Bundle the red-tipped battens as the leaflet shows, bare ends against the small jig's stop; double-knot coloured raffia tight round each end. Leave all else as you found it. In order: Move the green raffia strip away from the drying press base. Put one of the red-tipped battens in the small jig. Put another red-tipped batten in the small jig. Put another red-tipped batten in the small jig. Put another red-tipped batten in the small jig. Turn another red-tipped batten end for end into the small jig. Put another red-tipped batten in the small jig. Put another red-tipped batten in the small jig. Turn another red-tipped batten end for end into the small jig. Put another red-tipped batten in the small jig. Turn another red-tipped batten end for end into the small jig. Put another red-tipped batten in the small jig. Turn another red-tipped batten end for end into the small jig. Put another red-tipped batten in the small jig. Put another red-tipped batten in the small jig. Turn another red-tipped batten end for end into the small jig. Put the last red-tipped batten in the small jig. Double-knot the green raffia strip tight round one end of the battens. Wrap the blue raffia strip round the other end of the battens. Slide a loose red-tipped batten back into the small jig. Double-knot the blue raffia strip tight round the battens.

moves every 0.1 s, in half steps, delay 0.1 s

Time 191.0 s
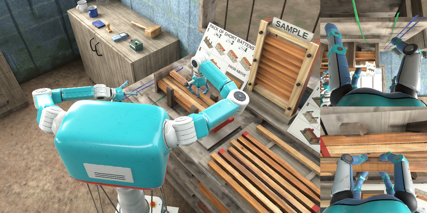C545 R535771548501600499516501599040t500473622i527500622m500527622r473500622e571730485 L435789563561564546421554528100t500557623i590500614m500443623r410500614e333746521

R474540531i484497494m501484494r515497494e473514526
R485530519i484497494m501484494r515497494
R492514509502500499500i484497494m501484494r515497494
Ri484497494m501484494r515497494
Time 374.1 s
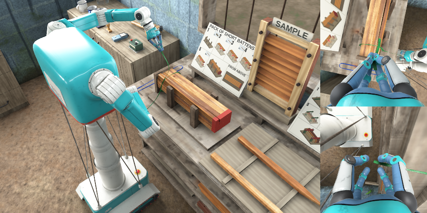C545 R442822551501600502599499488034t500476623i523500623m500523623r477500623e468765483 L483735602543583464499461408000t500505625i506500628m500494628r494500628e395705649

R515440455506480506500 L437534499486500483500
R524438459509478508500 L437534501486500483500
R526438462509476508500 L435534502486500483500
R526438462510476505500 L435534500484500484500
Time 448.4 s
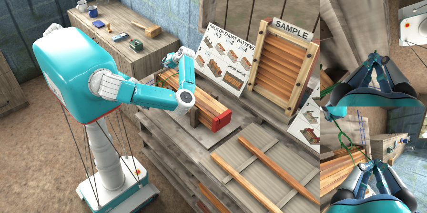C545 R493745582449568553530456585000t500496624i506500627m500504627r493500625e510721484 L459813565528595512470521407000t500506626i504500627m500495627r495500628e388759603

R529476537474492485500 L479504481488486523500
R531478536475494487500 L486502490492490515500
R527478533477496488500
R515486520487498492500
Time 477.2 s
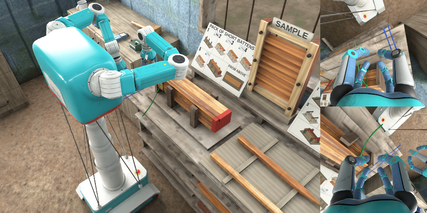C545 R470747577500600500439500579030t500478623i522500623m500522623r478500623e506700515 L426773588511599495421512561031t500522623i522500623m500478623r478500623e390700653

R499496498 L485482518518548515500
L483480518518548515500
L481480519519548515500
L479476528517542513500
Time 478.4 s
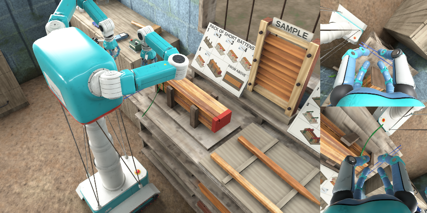C545 R470747577500600500439500579030t500478623i522500623m500522623r478500623e506700515 L410754618497600506450494586031t500522623i522500623m500478623r478500623e363674662

L465458574492480494500
L479472545495488497500
hold
L500498500
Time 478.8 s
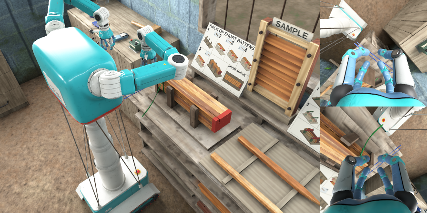C545 R469746577500600500439500579030t500478623i522500623m500522623r478500623e506700515 L404746633500600500439500579031t500522623i522500623m500478623r478500623e341669660

hold
L497498499
Rt500493503i511500503m500507503r489500503
Rt500476505i533500504m500523505r464500503
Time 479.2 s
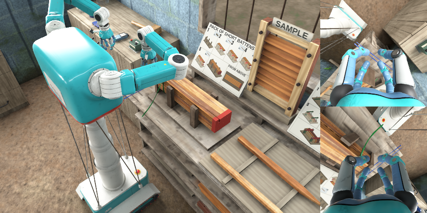C545 R470746577500600500439500579031t500478623i522500623m500522623r478500623e506700515 L404747633500600500439500579031t500522623i522500623m500478623r478500623e341669660

Rt500461503i556500496m500540502r444500496
Rt500460498i556500488m500543497r439500484
R497498499t500470495i540500486m500532495r461500486
hold
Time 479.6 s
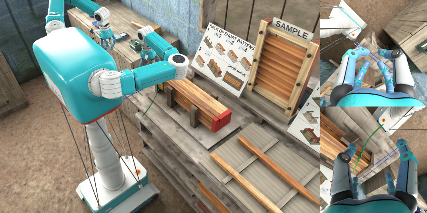C545 R470746577500600500439500579099t500443627i569500624m500555627r429500624e506700515 L404746633500600500439500579031t500522623i522500623m500478623r478500623e341669660

Ri511500493r489500492
Ri509500493r492500494
Ri507500494 Li501500500
Ri505500496 Lt500507503i511500503m500493503r489500504
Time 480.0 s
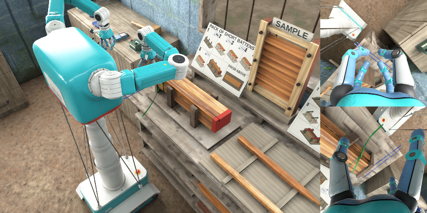C545 R470747577500600500439500579126t500427623i591500613m500572623r406500611e506700515 L404746633500600500439500579031t500522623i522500623m500478623r478500623e341669660

Lt500524505i533500504m500477505r466500504
Lt500538503i556500496m500460503r444500496
Lt500542498i556500489m500457498r444500488
Lt500529495i540500486m500468495r461500486
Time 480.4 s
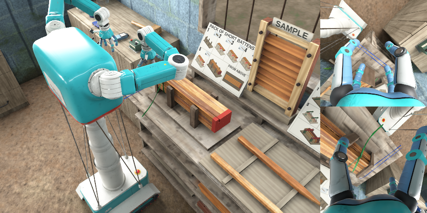C545 R470747577500600500439500579126t500427623i597500608m500573623r405500609e506700515 L404746633500600500439500580086t500550628i560500627m500451628r439500626e341669660

Lt500516495m500483495
Lt500506498i511500492r489500493
Li510500492r491500494
Lr493500494
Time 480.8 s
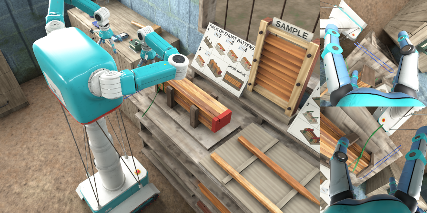C545 R470747577500600500439500579126t500427623i596500608m500573623r405500609e506700515 L404746633500600500439500580126t500573623i590500613m500428623r409500613e341669660

R497498503t500505500m500496500 Lt500495500m500504500
R483504520t500512500m500488500 Lt500487500m500512500
R469510541t500512500 Lm500512500
R462512552t500510500m500489500 Lt500490499m500511499
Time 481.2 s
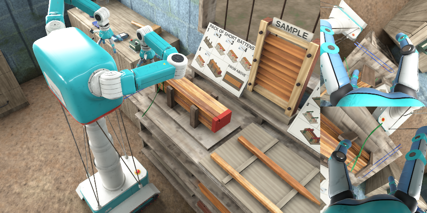C545 R468748580500600500439500579117t500435624i596500608m500565624r405500609e505700517 L404746633500600500439500580116t500565624i596500608m500435624r407500612e341669660

R462512552t500507500m500490500 Lt500493500m500511500
R463512550t500505500m500489500 Lt500495500m500511500
R462510550t500505500m500489500 Lt500495500m500512500
R462512552t500506500m500489500 Lt500494500m500512499
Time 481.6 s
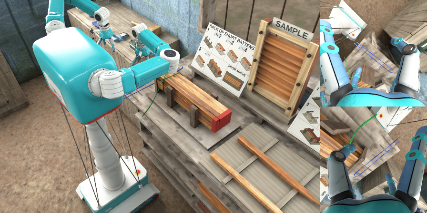C545 R460751592500600500439500579095t500444624i596500608m500553624r405500609e497701528 L404746633500600500439500579094t500556623i596500608m500448623r407500612e341669660

R462514552t500507500m500489497 Lt500493500m500512496
R465520547t500508500m500489494 Lt500492500m500512492
R467528542t500508500m500488490 Lt500492500m500513489
R471540534t500508498m500488490 Lt500492498m500511492
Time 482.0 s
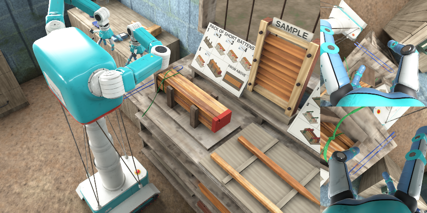C545 R452755603500600500439500579073t500453624i596500608m500539620r405500609e486702538 L404746633500600500439500579070t500547623i596500608m500463618r407500612e341669660

R476548529t500507496m500489493 Lt500492495m500511495
R479554526t500509493m500489497 Lt500490492m500510498
R480550523t500511490m500490499 Lt500488490m500513499
R487530513t500512491m500489499 Lt500489492m500505499
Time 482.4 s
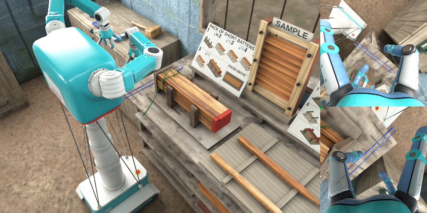C545 R448766610500600500439500579049t500463618i596500608m500525612r405500609e477707543 L404746633500600500439500580046t500536617i596500608m500476611r407500612e341669660

Rt500509495m500494500 Lt500491496m500505500
Rt500506498m500495500 Lt500494498m500504500
Rt500505500m500497500 Lt500495499
Rt500505500 Lt500495500
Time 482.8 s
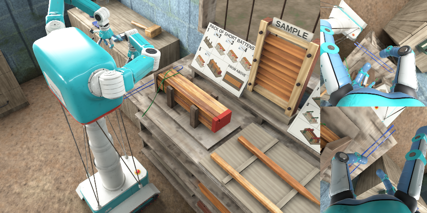C545 R447769611500600500439500579030t500474611i596500608m500517611r405500609e474709544 L404746633500600500439500580029t500525611i596500608m500483611r407500612e341669660

Rt500507500 Lt500494500m500501500
hold
Rt500505500 Lt500495500
R497502499t500501499m500498499 L497502499t500500499m500502499
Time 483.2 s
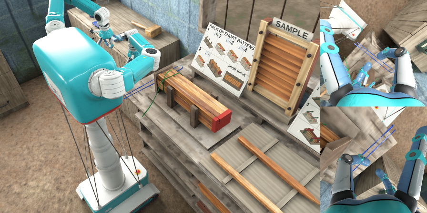C545 R447769611500600500439500579022t500481611i596500608m500516611r405500609e474709544 L404746633500600500439500580021t500519611i596500608m500484611r407500612e341669660

R498512501t500501500m500499500e497522499 L497512499t500498498i498500502m500505497r498500498e497528503
R500524500t500502500m500501500e497546497 L499526498t500500499i501500500m500501500r496500497e495552504
R499536498t500502500m500501500e497560497 L498538501t500497499i499500501m500504498r497500497e495566504
R499546498e494564496 L500546500t500499502m500497502r496500496e496570506
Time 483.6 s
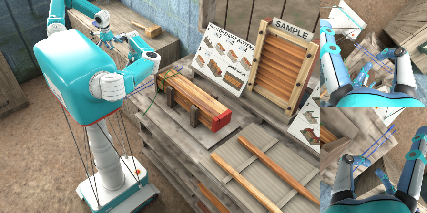C545 R447774611500600500439500579019t500484611i596500608m500515611r405500609e473714544 L404751633500600500439500580017t500517610i597500608m500487610r407500612e341675661

R497548499e492560496 L499548498i499500500m500497501e497566505
R497544499e495554497 L499542498t500500501i503500497r498500498e499556503
R498542501e496552499 L499542498i503500497e499556503
R500540500e497552499 L497542499r498500498e499556503
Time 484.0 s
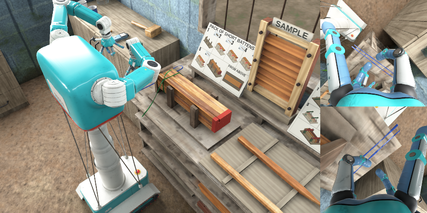C545 R447784611500600500439500579018t500484611i596500608m500516611r405500609e472727543 L404762633500600500439500580018t500516611i593500611m500485611r408500612e340689662

R499538498e497552499 L497538499i503500497r498500498e497554503
R499534498e499548498 L497534499r498500498e498550501
R497538499e497548499 L499538498e499552503
R499538498e497548499 L500538500e499552503
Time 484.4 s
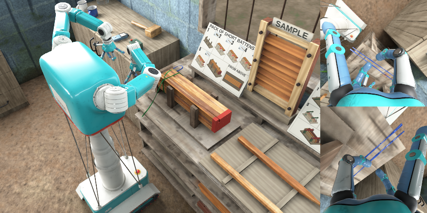C545 R447792611500600500439500579018t500484611i596500608m500516611r405500609e472738543 L404770633500600500439500580018t500516611i593500612m500484611r409500613e340701662

R500534500e500546500 L500534500r496500497e499548503
R498536501e498550501 L499536498e499552503
R497540499e497554499 L497540499e499558503
R497534499e497552499 L498534501r497500497e497556503
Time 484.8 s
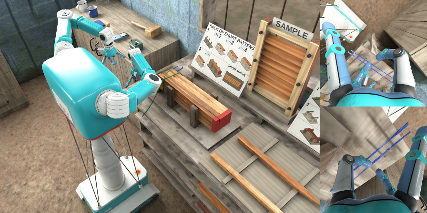C545 R447801611500600500439500579018t500484611i596500608m500516611r405500609e471748543 L404778633500600500439500580018t500516611i593500612m500484611r408500612e339712663

R500522500e500544500 L500522500r497500497e496548501
Re498526501 L499508498r497500497e498530501
Lr498500498e496510501
hold
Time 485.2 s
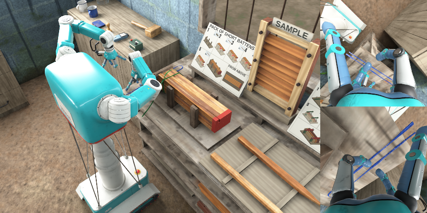C545 R447806611500600500439500579018t500484611i596500608m500516611r405500609e471758543 L404784633500600500439500580018t500516611i593500612m500484611r407500611e339722663

hold
Lr498500498
R497500497 Lr498500498
R473518488501504502500 Lr498500498
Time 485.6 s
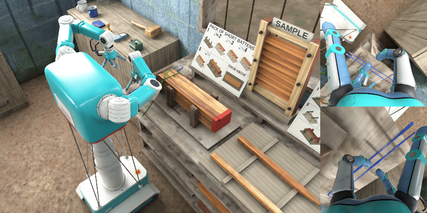C545 R447806611500600500439500579018t500484611i596500608m500516611r405500609e471757543 L404784633500600500439500580018t500516611i593500612m500484611r408500612e339722663

R448538475501506502500e494520494
R455532477500506500500e496512495
R482512489
hold
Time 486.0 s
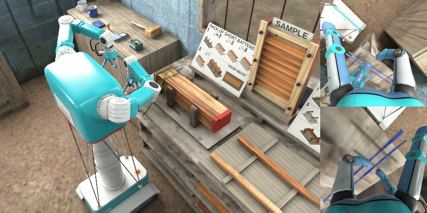C545 R439812607500600500442500581018t500484611i596500608m500516611r405500609e470760542 L404784633500600500439500580018t500516611i593500612m500484611r410500614e339722663

hold
R497514497e502500499
R495532497e502500499
R497536499e498502501
